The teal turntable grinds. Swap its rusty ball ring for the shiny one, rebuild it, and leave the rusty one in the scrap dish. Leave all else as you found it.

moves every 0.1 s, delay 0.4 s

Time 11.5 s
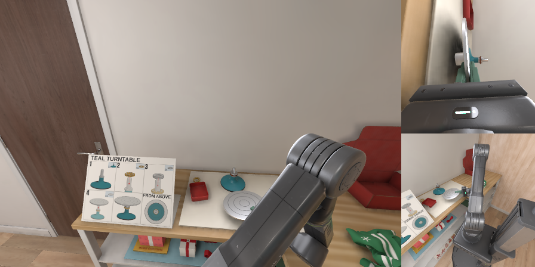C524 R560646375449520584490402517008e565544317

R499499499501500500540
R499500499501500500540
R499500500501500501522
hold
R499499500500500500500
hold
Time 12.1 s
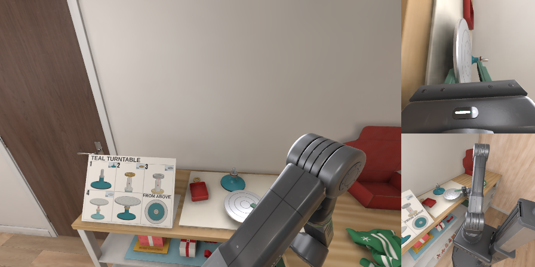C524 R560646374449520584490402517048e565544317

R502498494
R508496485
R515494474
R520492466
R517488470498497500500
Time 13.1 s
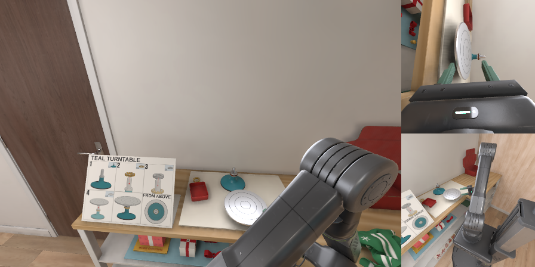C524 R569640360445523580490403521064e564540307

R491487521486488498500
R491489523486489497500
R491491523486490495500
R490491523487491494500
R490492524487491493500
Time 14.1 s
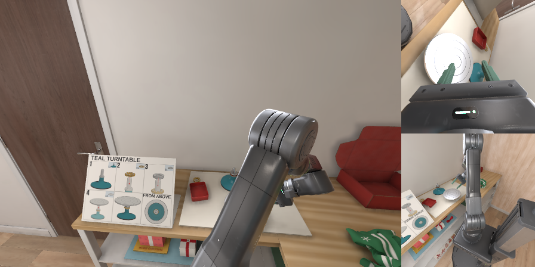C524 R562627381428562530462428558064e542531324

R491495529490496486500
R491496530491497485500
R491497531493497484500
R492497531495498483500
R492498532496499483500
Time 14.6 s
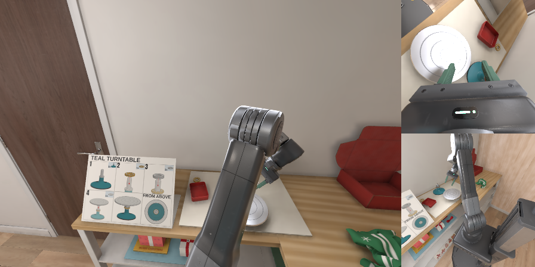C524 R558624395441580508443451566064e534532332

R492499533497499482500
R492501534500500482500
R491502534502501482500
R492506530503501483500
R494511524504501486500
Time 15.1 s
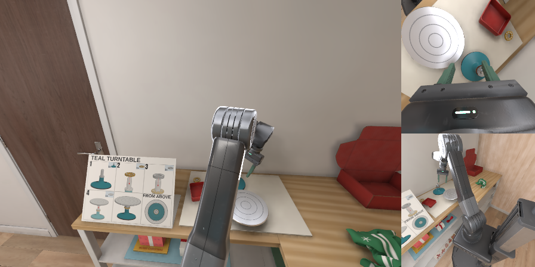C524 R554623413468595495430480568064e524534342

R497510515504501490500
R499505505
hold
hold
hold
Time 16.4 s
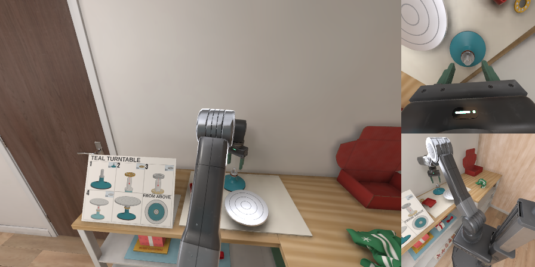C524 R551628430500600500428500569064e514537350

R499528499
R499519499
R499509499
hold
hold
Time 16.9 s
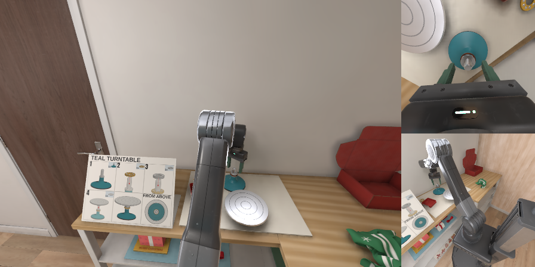C524 R551636430500600500428500569064e514539352

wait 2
R500499499500501500460
R500499499500501500460
R499500498500500500460
hold
R499499499500500500460
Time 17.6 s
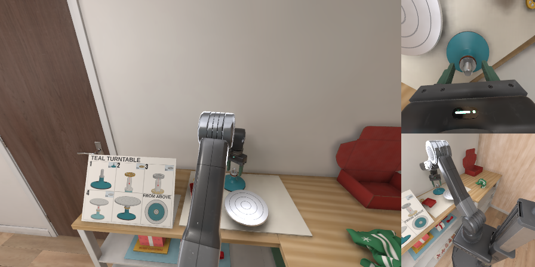C524 R551639430500600500428500569064e515541354

R499499499500500500490
R499494499500500499490
R499486499500500499490
R500477499
R500470499
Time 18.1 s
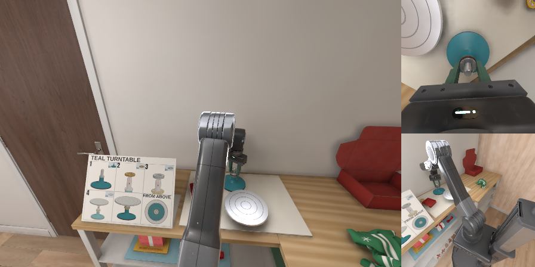C524 R551639430500600500428500569039e515541354

R491471496
R475478491
R463491486
R458507484
R461522486
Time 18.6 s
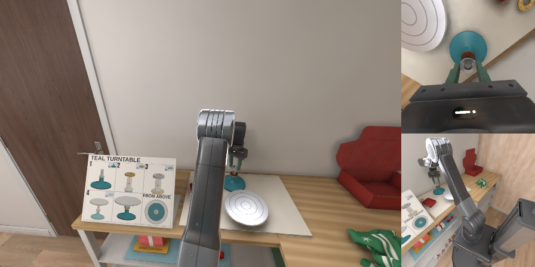C524 R550629429500600500428500569039e514538351

R467533488
R475540490
R483544493
R489542496
R494537497
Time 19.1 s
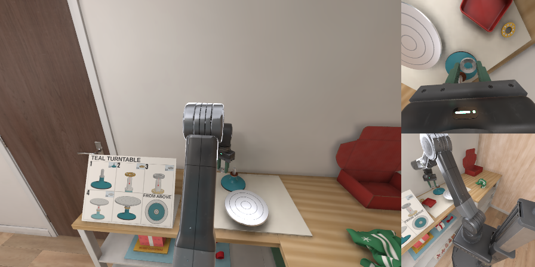C524 R530634422501600500428501569039e504532345

R498527498
R499516498
R500507499
hold
R500499499
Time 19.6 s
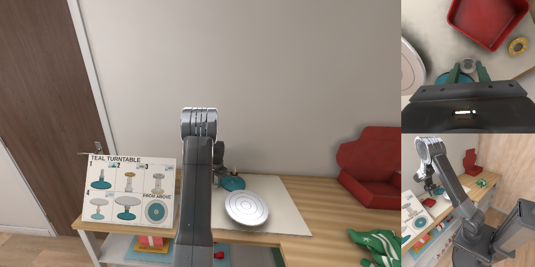C524 R524656420500600500428501569039e502538352

hold
hold
R500499499500500500525
hold
hold
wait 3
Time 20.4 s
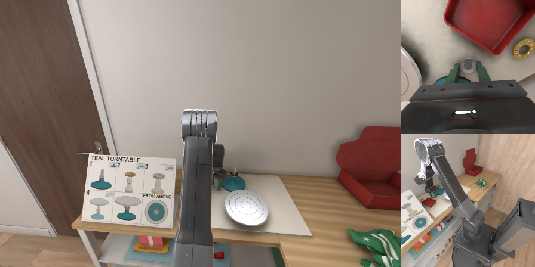C524 R524658420500600500428500569039e502538353

R499495499
R499488499
R504479501
R511470503
R518465505
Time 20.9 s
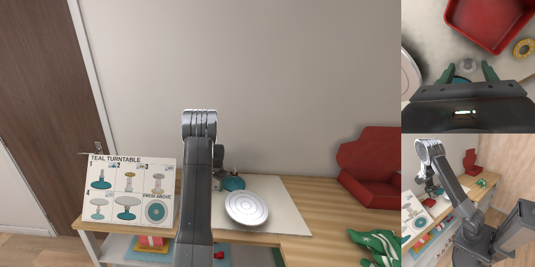C524 R524657420500600500428501569064e502538353

R522464507
R525465508
R528466509
R529469509
R530472510
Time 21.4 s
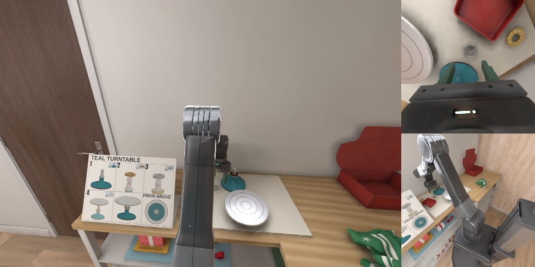C524 R530643422500600500428500569064e504535349

R528482509
R522497507
R513505504
R505503501
hold
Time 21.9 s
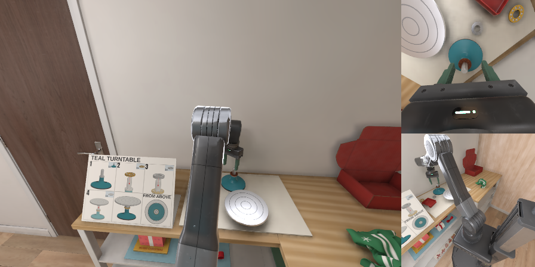C524 R546626428500600500428500569064e510535348

hold
hold
R499517499
R499534499
R500534499
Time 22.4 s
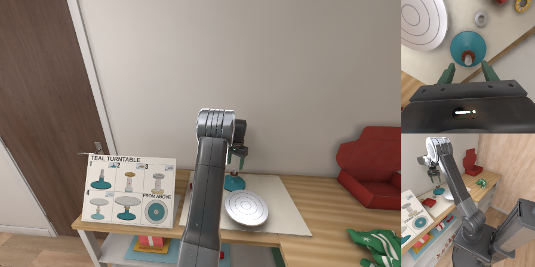C524 R551627430500600500428500569064e514537350

R500523499
R499511499
hold
hold
hold
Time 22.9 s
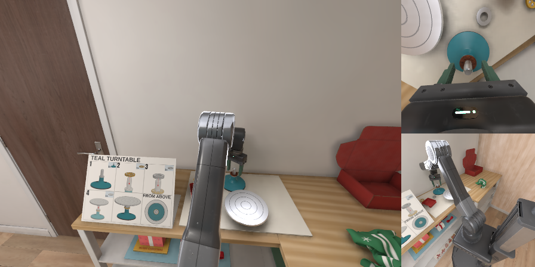C524 R551640430500600500428501569064e515540354

hold
R500499499500500500460
R500499499500500500460
R499499499500500500460
hold
R499499498500500500460
R499499498500500500490
R499497499501500500490
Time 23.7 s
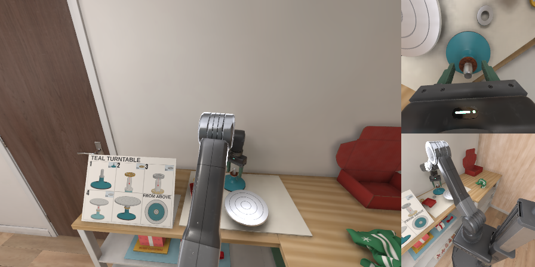C524 R551642430500600500428500569064e515541355

R499489499500500500490
R499478499500500500500
R499468499
R498464498500501500500
R488470494499507501500
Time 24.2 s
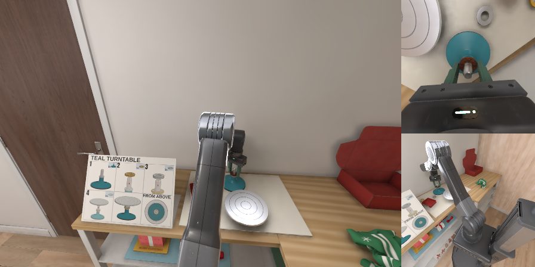C524 R551641430500600500428500569043e515541354

R477481490498513503500
R469493487498515503500
R466503485497516503500
R464509484497517504500
R464512485498517504500
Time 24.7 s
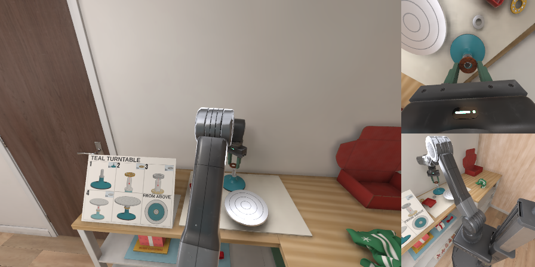C524 R546625428498600499436500576043e512535348

R465512485498517503500
R465514485497517504500
R465516485498517504500
R465517485498517504500
R465518485497518504500
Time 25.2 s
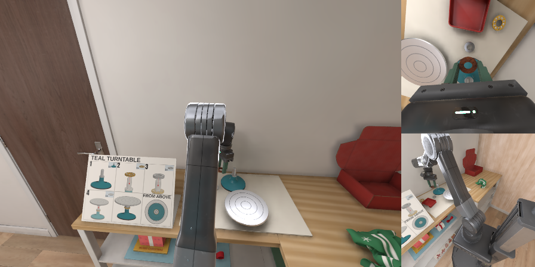C524 R527630420491600496463501593043e505531343

R467519486497518504500
R473519489498515503500
R480517491499512502500
R489510495499507502500
hold
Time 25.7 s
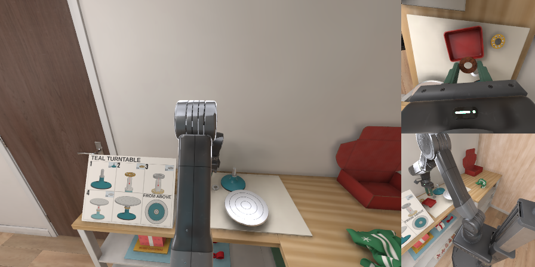C524 R510639413483598495493504600043e500529341

R500499499
hold
R500502499
R501515500
R501527500500501500500
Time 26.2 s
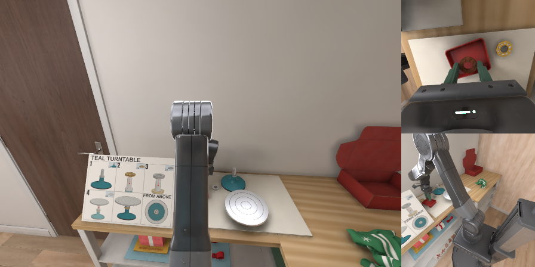C524 R502645410479598496507506600043e498530342

R501524500
R500515499
R500506498
hold
hold
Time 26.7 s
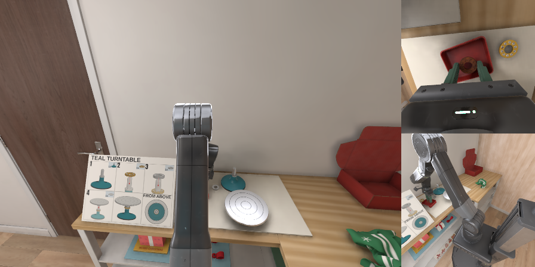C524 R503653411479598495508506599043e498532345

hold
R500499499500500500513
hold
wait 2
R500498499
R500489499
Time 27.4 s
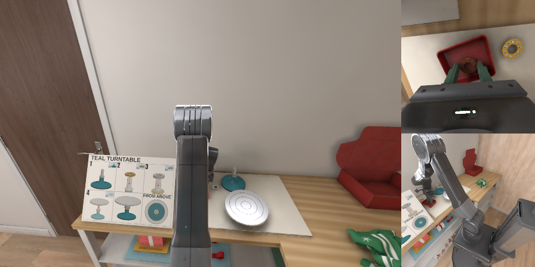C524 R503656410479598496508506599043e498534348

R499480500501499499500
R499478502502494498500
R499480504502487497500
R498484510502484497500
R496487515502483497500
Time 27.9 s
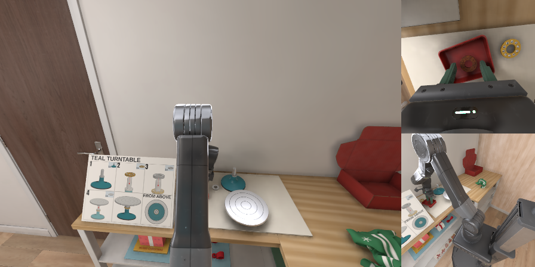C524 R503653410479598496508506600056e498533347

R496491518502483497500
R496494519503483496500
R495498519503482496500
R495499520503482497500
R495501521502483497500
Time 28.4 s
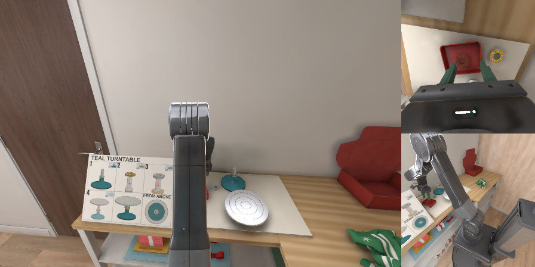C524 R502644416486599495482502598056e496531344

R495503520502483496500
R496506520503483496500
R496507519503484497500
R497509514503485497500
R497509509502488498500
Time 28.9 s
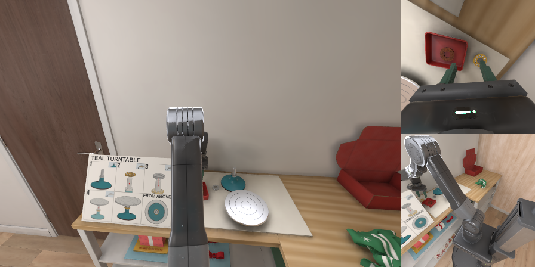C524 R499643428494600496451500587056e493536350

R499505504501493499500
hold
hold
hold
hold
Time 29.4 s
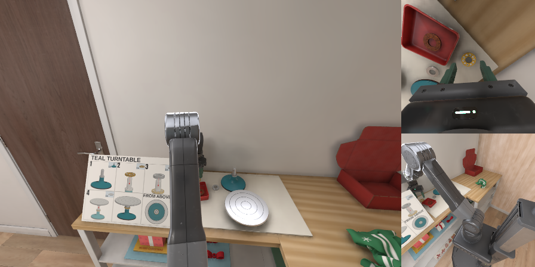C524 R497648436500600499429500571056e490541357

R500512499
R500523499
R500523499
R500515499
R500508499
hold
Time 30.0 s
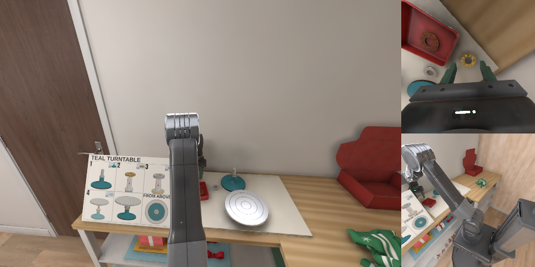C524 R497652436500600499429500570056e489542358

hold
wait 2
R500499499500500500460
R500499499500500500460
R500499499501500500460
R500499499501500500460
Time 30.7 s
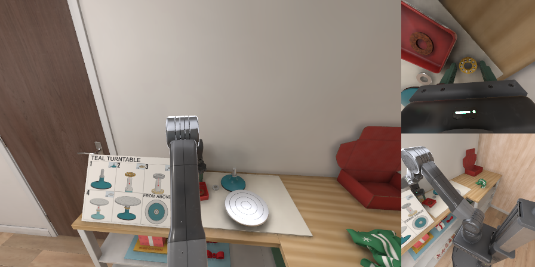C524 R497658436500600500429500570056e489546361

R500499499500500500490
R500499499500500500490
R500498499500500500490
R500491499
R502483499
R511471498
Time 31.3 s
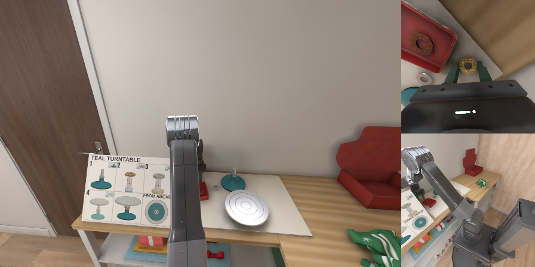C524 R497658436500600500429500570042e489545361

R522463496
R533461495
R540465494
R544469494
R545472493
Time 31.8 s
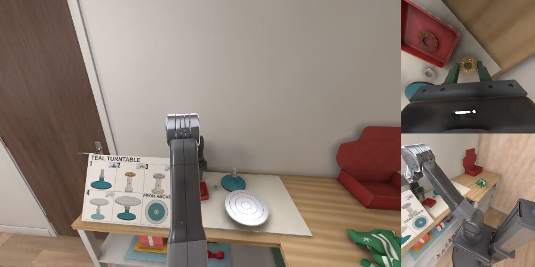C524 R499651436500600500429500570042e491542358

R547474493
R548477493500499499500
R550482493
R549488493
R540500494500500500500
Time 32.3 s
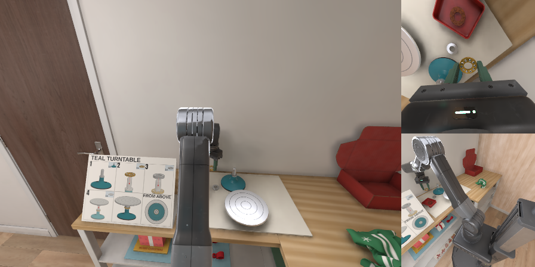C524 R521632433500600500429500570042e501536351

R529511495
R515510497
hold
hold
hold
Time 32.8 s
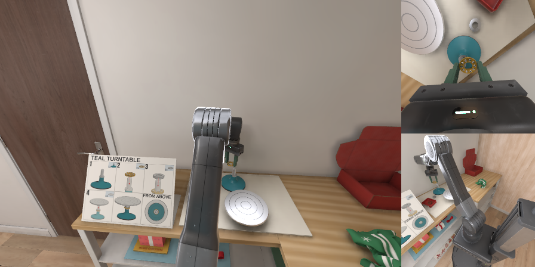C524 R547625430500600500428500569042e512536349

hold
hold
R499503499
R499507500
R499510500
R499511499
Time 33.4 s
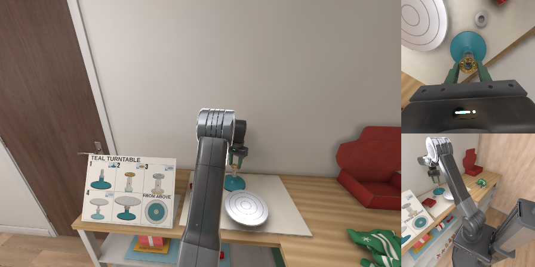C524 R551628429500600500428500569042e514537350

R499514498
R499518499
R499517499
R499512499
R499508499
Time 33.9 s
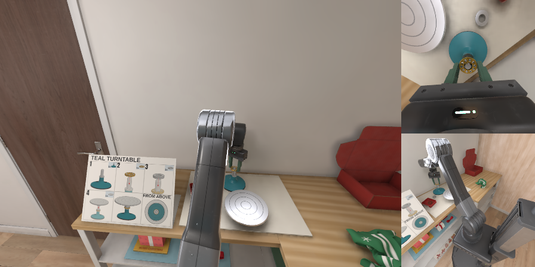C524 R551633430500600500428500569042e514539352

R499506499
hold
R500500499
hold
hold
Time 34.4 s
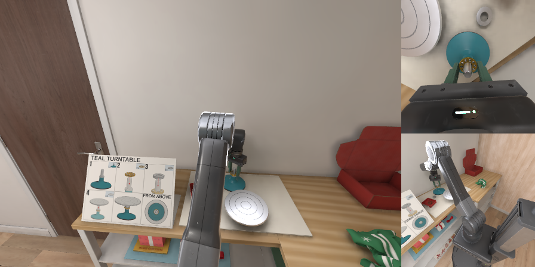C524 R550641430500600500428500569042e515541355

R499500499500500500516
hold
hold
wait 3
R500494499
R500486499
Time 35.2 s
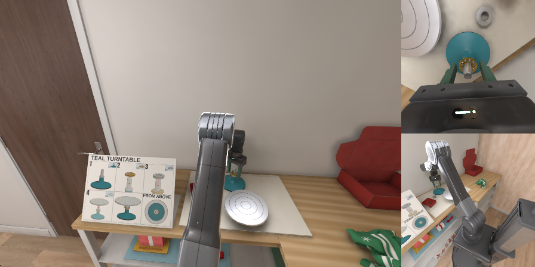C524 R550642430500600500428500569058e515541355

R499478499
R499472498
R495469497
R487469495
R478482492
R470503489
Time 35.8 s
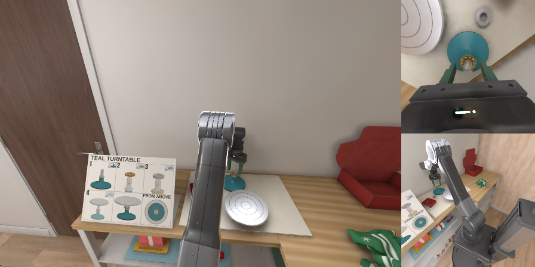C524 R551636430500600500428500569058e514540353

R466519488
R468526488
R471530488
R473533489
R477531491
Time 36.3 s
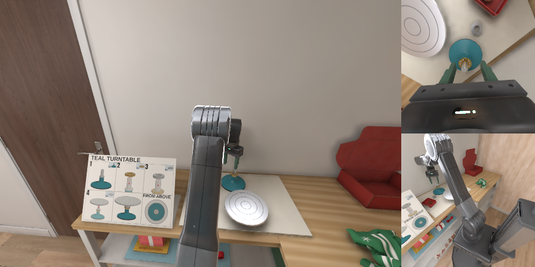C524 R542627427500600500428500569058e509534347

R483527493
R490518495
R496507497
hold
R500499499
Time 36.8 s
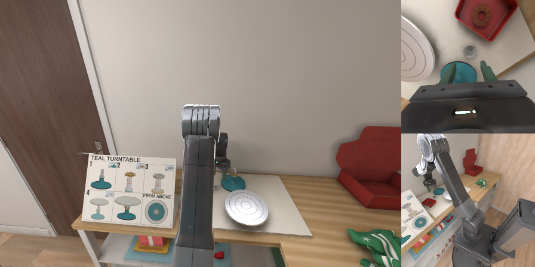C524 R527643421500600500428500569058e503534347

hold
hold
R500511499
R500523499
R500523499
R500515499
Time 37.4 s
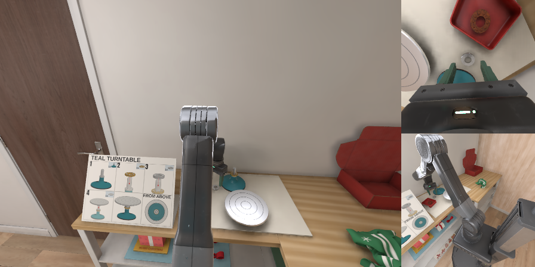C524 R524648420500600500428500569058e502535349

R500507499
hold
hold
R499499499
hold
